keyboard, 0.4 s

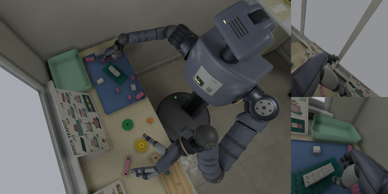R -249 1081 680, -3 97 -24, -100 0 9, 26, tips 15 19 124, 15 75 125, 6 44 74, -10 40 66, -21 40 59. L -17 618 31, -84 48 27, 29 -4 96, 96, tips 15 12 123, 21 -106 124, 4 -106 125, -13 -107 122, -28 -104 102. Base. Camera 1160, 0 93 36, 100 0 0

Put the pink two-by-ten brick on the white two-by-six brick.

R> f3 w24 k2 e16 x1
